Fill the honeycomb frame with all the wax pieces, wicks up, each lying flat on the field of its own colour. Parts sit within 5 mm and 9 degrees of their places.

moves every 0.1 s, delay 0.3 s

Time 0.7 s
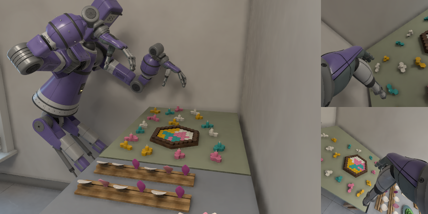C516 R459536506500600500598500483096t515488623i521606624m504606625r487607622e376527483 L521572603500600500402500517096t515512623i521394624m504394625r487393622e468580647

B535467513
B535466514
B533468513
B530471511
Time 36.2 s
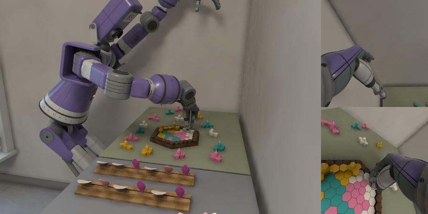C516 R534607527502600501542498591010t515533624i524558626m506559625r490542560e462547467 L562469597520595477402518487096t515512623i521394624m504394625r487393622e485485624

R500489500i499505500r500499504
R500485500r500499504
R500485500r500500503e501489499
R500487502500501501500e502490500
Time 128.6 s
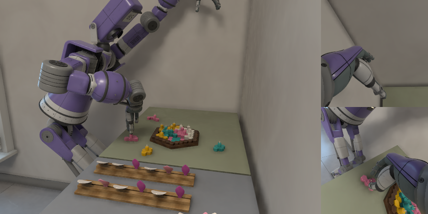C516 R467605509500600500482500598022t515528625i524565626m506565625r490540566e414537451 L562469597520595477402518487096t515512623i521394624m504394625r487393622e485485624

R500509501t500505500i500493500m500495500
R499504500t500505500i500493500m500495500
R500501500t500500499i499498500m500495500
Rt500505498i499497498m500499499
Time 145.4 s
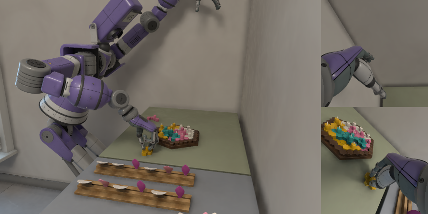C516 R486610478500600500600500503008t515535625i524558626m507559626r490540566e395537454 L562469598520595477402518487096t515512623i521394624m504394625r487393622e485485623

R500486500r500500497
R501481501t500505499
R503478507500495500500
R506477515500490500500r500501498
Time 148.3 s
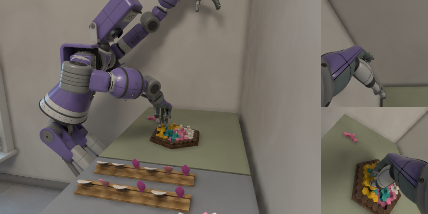C516 R501601516500600501558499582008t515536625i523559626m507559625r490541559e430538453 L562469597520595477402518487096t515512623i521394624m504394625r487393622e485485624

R500506500
R500506500
R500506500
R500505500t499505499i500497499m500498500r500501500
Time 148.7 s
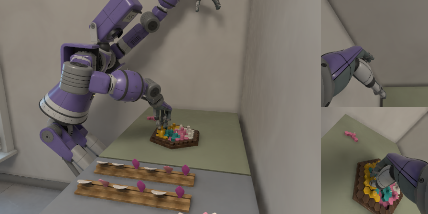C516 R501604516500600502557498582008t515536625i523559626m507559625r490541559e430539453 L562469597520595477402518487096t515512623i521394624m504394625r487393622e485485624

R500505500
R500505500
R500504500
R500503500
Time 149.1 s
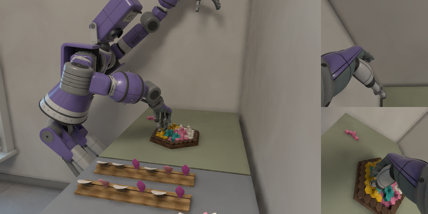C516 R501606516500600502557498582008t514536625i524558626m507559626r490542559e430539453 L562469597520595477402518487096t515512623i521394624m504394625r487393622e485485624

hold
hold
Rt500504498i500498499
R500502500t500501500i500499500m500499500
Rt500499500i500501500m500501500
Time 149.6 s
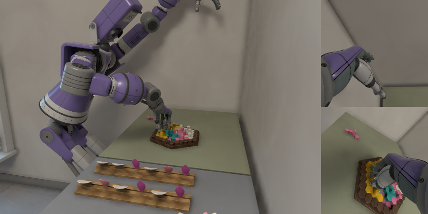C516 R501607516500600502557498582008t514536625i524558625m507559626r490542559e431539453 L562469598520595477402518487096t515512623i521394624m504394625r487393622e485485624

Rt500499500i500502500m500502500
Rt500498500i500503500m500503500
R500500500t500497500i500503500m500503500
R500497500t500493500i500506500m500506500r500499501
R500493500i500504500m500504500r500499504
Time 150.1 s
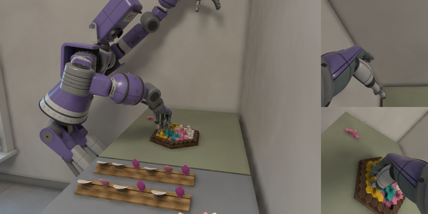C516 R501608516500600502558498582011t514534625i524560625m507561626r490542559e431540453 L562469597520595477402517487096t515512623i521394624m504394625r487393622e485485624

R500488500t501496500m500502500r500499505
R500485500t501499500r500499505
R500484500499500500500i499500500
R501487502r500500502
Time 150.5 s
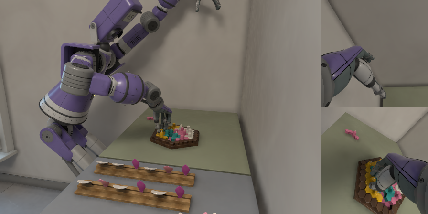C516 R501605516500600502557498582023t514528625i524565625m507566626r490541562e430539453 L562469597520595477402517487096t515512623i521394624m504394625r487393622e485485624

R503491510498505500500t500501500r500500501
R506494521499511500500
R507497534499517500500e527496507
R508499545499523500500e539500512
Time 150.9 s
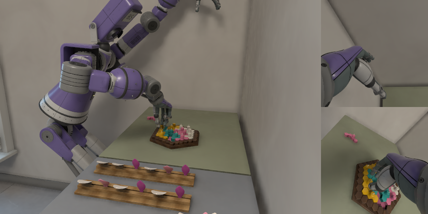C516 R501600517500600501560499580023t515528625i523565625m507566626r490540566e431538453 L562469597520595477402518487096t515512623i521394624m504394625r487393622e485485624

R506500551500527500500e548508519
R503500553501529500500e555512527
R499500558500532500500
R495499562500535499500
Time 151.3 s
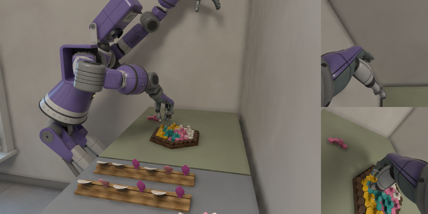C516 R504599534499600499581501559022t515528625i523565625m507566626r490540566e445539457 L562468597520595477402518487096t515512623i521394624m504394625r487393622e485485624

R488499564501536499500
R483500562501535499500e564522589
R480503554500531500500e549514590
R480506544499526500500e534502579
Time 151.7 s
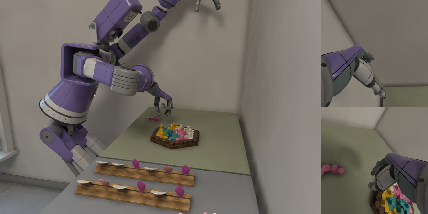C516 R502599559499600500599501515022t515529625i523565625m507566626r490540566e475546479 L562469597520595477402517487096t515512623i521394624m504394625r487393622e485485624

R484510529499518500500e519496556
R488513519500512500500e510495539
R494512510500506500500e505495521
R497509504e502495511
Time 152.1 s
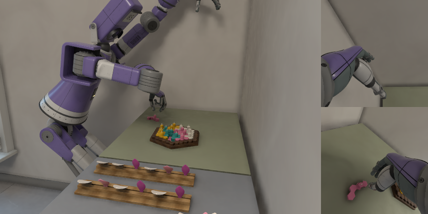C516 R495601578500600500598500478022t515529625i523565625m507566626r490540566e490549512 L562469598520595477402517487096t515512623i521394624m504394625r487393622e485485623

R500505501e501495502
Re500497500
hold
hold
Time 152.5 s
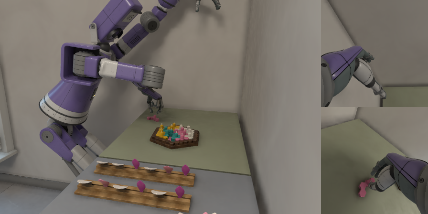C516 R493605581500600500596500473022t515529625i523565625m507566626r490540566e492548517 L562468597520595477402518487096t515512623i521394624m504394625r487393622e485485623

R499508499t500504500i500497500m500496500
R499515499t500506500i500495500m500494500
R499514499t500506500i500495500m500494500
R500509500t500506500i500495500m500494500
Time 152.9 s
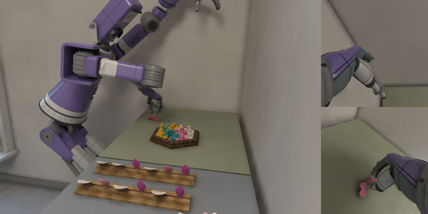C516 R493606581500600500596500473020t515529625i523565625m507565626r490540566e492548517 L562469598520595477402517487096t515512623i521394624m504394625r487393622e485485624

R500505500t500505500i500495500m500494500
Rt500502499i500499499m500498499
Rt501506498i500498499m499498498r500500499
Rt501507497i499498499r500500497
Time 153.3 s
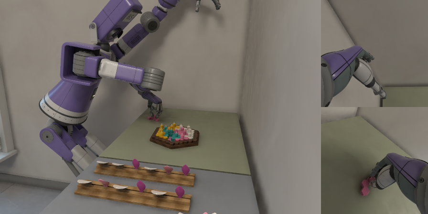C516 R493610581500600500596500473009t515535625i524559626m507558626r490540566e491550517 L562469597520595477402517487096t515512623i521394624m504394625r487393622e485485624

R500496500t501507498i499496499m500497499
R500491499r500500497
R504486494500495500500r500500497
R508482487500488500500e498478474
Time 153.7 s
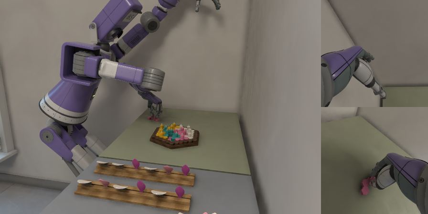C516 R493610581500600500596500473008t515536624i524560626m506558625r490540563e491550517 L562469598520595477402517487096t515512623i521394624m504394625r487393622e485485624

R514479479500480500500e493469454
R517478472500474500500t500506498r500501498e483467440
R520479463500467500500e468468424
R520483458500463501500e453476419
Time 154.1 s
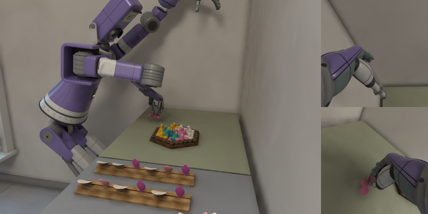C516 R496603576500600500599500488008t515536624i524559625m507558626r490540560e490542507 L562469598520595477402517487096t515512623i521394624m504394625r487393622e485485624

R518488456500461501500e445482428
R517492456501461500500e444482442
R514497461501465500500e455484460
R511498467501470500500e466486476
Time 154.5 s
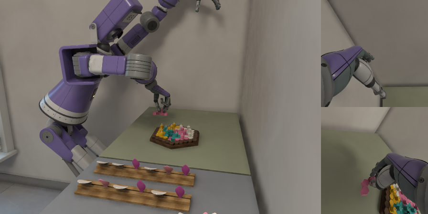C516 R504596559499600499592501538008t515536624i524559625m507558626r490541559e473531476 L562468597520595477402518487096t515512623i521394624m504394625r487393622e485485624

R509500469500473500500
R508500470500474500500
R507500470500474500500
R506500469500473500500e487519491
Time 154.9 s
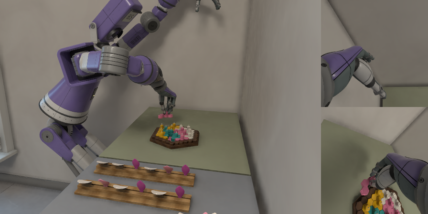C516 R509595544500600500566501575008t515536624i524559625m507558626r490541559e457525464 L562469598520595477402517487096t515512623i521394624m504394625r487393622e485485624

R504500465500469500500e490528492
R503501458500464500500e495524496
R501500456500462500500
R500500456500462500500
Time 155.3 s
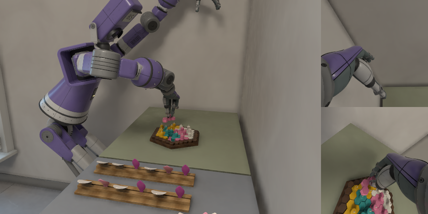C516 R511595530500600500532500595008t515536624i524559625m507558626r490541559e451532460 L562469598520595477402518487096t515512623i521394624m504394625r487393622e485485624

R498500461500466500500
R497500467499472500500
R498502475499479500500
R498505484499486501500
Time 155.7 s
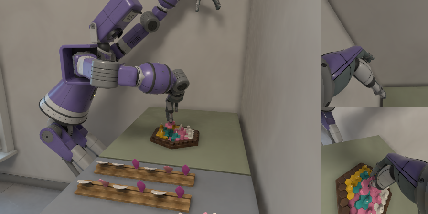C516 R511595512500600501481499598008t515536624i524559625m507558626r490541559e453536461 L562469597520595477402518487096t515512623i521394624m504394625r487393622e485485624

R499507492499492501500
R500507497e503498502
R500506500
R500505500
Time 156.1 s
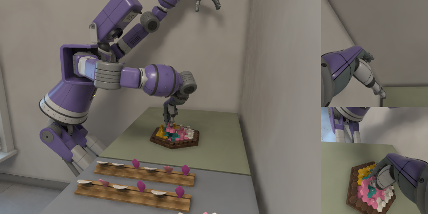C516 R510596505500600501460499591008t515536624i524559625m507558626r490541559e455538462 L562469597520595477402518487096t515512623i521394624m504394625r487393622e485485624

R500504500499500500500
hold
hold
hold
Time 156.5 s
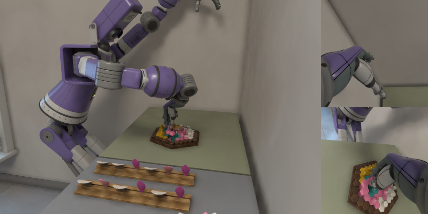C516 R510599504500600500459500591008t515536624i524559625m507558626r490541559e456537463 L562469597520595477402518487096t515512623i521394624m504394625r487393622e485485624

R500501500
R500504500501499500500
R500506500
R501506500501498500500
R501506500501498499500
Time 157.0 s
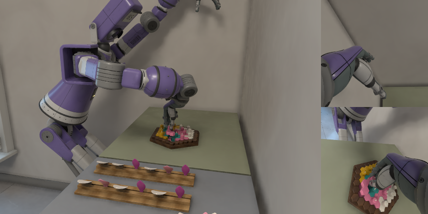C516 R510599505500600500458500591008t515536624i524559625m507558626r490541559e456538463 L562469597520595477402518487096t515512623i521394624m504394625r487393622e485485624

R501506500501498500500
R501505500501498500500
R500505500
R500506500
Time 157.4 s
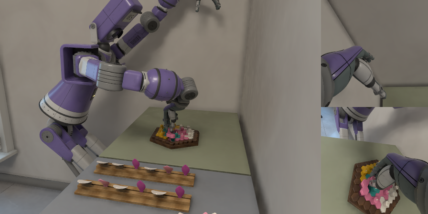C516 R511602504500600502456498590008t515536624i524559625m507558626r490541559e457539463 L562469597520595477402518487096t515512623i521394624m504394625r487393622e485485624

R500506500
R500506500
R500505500
R500505500
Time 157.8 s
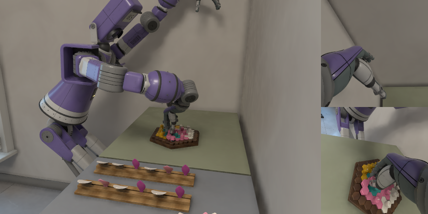C516 R511604505500600502455498589008t515536624i524559625m507558626r490541559e458540464 L562469597520595477402518487096t515512623i521394624m504394625r487393622e485485624

R500505500
R500505499
Rt500504499
hold
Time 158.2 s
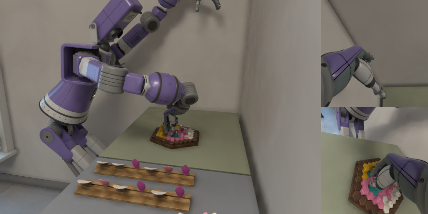C516 R511606505500600503455498589007t515536624i524559626m507558626r490541559e458541464 L562469598520595477402518487096t515512623i521394624m504394625r487393622e485485624

hold
R499503499t500503499i500497499m500498499
R499504499t500501500i500499500m500499500
Rt500499500i500501500m500501500
Ri500502500m500503500
Rt500499500i500503500m500503500
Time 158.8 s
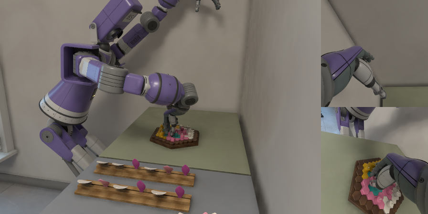C516 R511607505500600502455498589008t515535624i524559625m506558625r490541559e458541464 L562469598520595477402517487096t515512623i521394624m504394625r487393622e485485624

R500500500t500498500i500503500m500504501
R500495500t500494500i500505500m500509501r500499502
R500490500t500495500i500503500m500510501r500499504
R500483500r500499505
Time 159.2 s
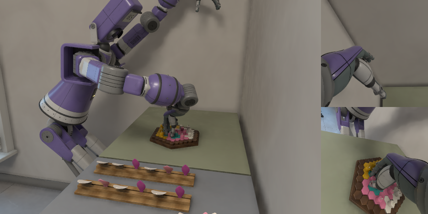C516 R511607505500600502455498589012t515534624i524562626m506558625r490541559e458541464 L562469597520595477402517487096t515512623i521394624m504394625r487393622e485485624

R498478500m500501500r500500504
R492474502499503500500m500498500r500500503e490485493
R483473504499507500500r500500502e481486488
R473475505499511500500e468490483
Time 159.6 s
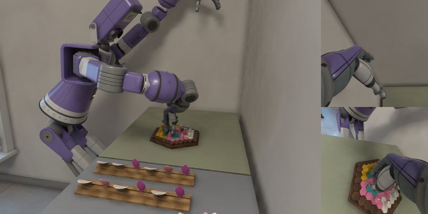C516 R510601505500600502455498589022t515529624i524565626m506568626r490540564e457539463 L562469598520595477402518487096t515512623i521394624m504394625r487393622e485485624

R463480506499515500500e457494480
R455487508500518500500
R450493509500520500500
R448498509500521501500
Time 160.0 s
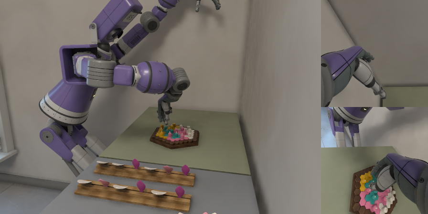C516 R500591507501600500469500595022t515529624i524565626m506566626r490540566e444534457 L562468597520595477402518487096t515512623i521394624m504394625r487393622e485485624

R450501509501520501500
R457502508501517501500
R465502507501513500500
R476502505500509500500
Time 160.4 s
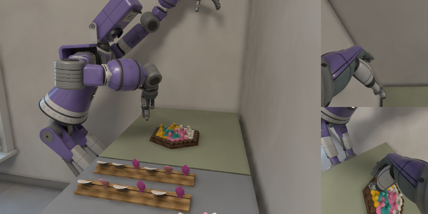C516 R479589510501600500498501600022t515529624i524565626m506566626r490540566e419536451 L562469597520595477402517487096t515512623i521394624m504394625r487393622e485485624

R486501503500506501500
R494500501
hold
hold
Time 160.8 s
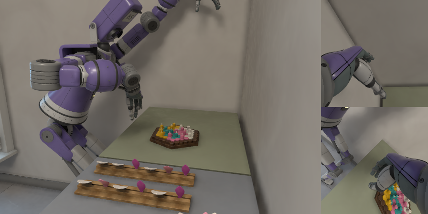C516 R468590513501600500513500599022t515529624i524565626m506566626r490540566e405536452 L562468598520595477402517487096t515512623i521394624m504394625r487393622e485485624

hold
hold
hold
hold
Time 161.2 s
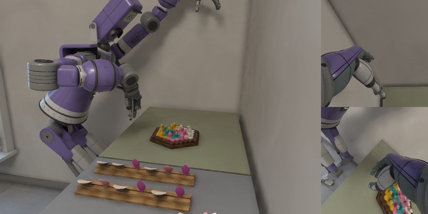C516 R468590513500600500513500599022t515529624i524565626m506566626r490540566e404536452 L562469597520595477402518487096t515512623i521394624m504394625r487393622e485485624

hold
hold
hold
hold
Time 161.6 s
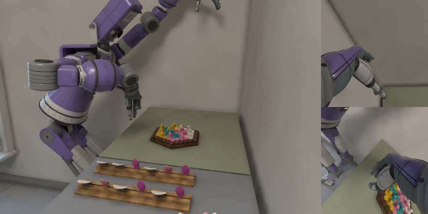C516 R468590513500600500513500599022t515529624i524565626m506566626r490540566e405536452 L562469597520595477402518487096t515512623i521394624m504394625r487393622e485485624

done
